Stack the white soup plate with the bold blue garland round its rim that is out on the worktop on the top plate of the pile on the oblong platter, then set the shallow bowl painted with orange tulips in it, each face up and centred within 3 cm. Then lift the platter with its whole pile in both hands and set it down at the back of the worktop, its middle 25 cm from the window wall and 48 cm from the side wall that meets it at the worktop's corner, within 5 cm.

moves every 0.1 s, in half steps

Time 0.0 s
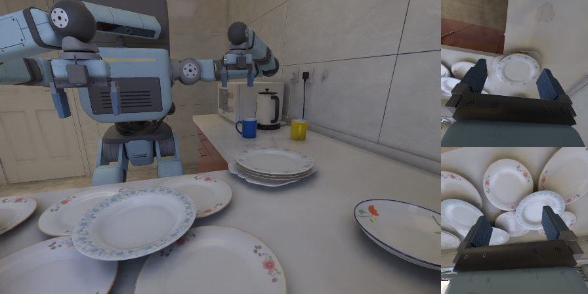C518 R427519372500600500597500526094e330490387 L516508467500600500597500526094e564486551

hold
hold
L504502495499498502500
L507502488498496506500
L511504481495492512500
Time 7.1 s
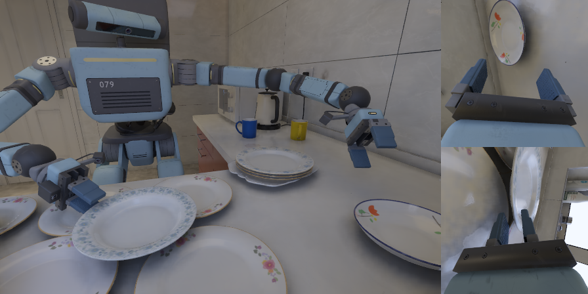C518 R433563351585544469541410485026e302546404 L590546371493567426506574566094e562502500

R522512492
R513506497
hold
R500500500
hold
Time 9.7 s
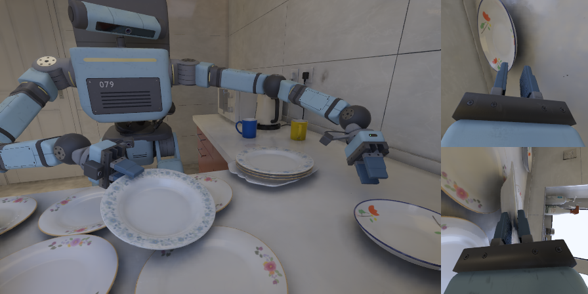C518 R454553364592529473528404491017e317553406 L590559366493567426506575566026e559509493

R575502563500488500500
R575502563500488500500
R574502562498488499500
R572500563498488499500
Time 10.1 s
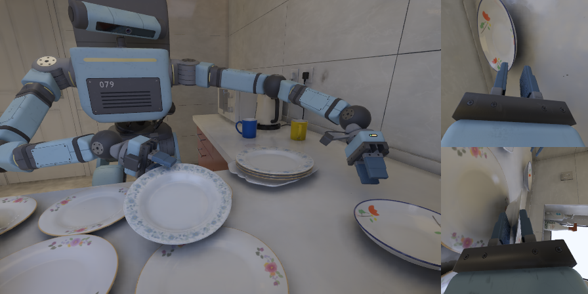C518 R470554378594529482529404494020e330555407 L590559366493567426506574566026e559509493

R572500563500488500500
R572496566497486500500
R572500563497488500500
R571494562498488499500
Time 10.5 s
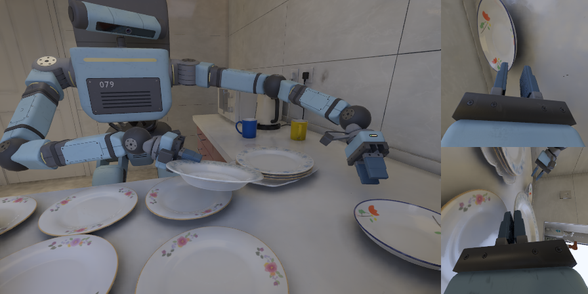C518 R487554392595531491530405496005e345554409 L590559366493567426506574566026e559509493

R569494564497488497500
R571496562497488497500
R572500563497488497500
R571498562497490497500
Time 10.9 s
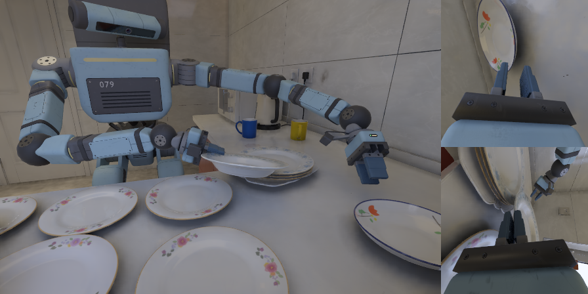C518 R503554406595531500531405498005e359550411 L590559366493567426506574566026e559509493

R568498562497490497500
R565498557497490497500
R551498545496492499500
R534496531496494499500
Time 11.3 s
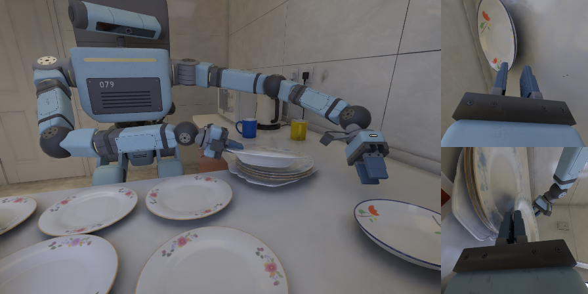C518 R517554418595531507531405501005e373546416 L590559366493567426506574566026e559509493

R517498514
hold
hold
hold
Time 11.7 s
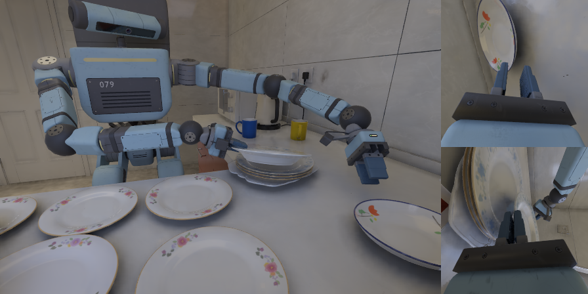C518 R519555420595531508531405502005e376545416 L590559366493567426506574566026e559509493

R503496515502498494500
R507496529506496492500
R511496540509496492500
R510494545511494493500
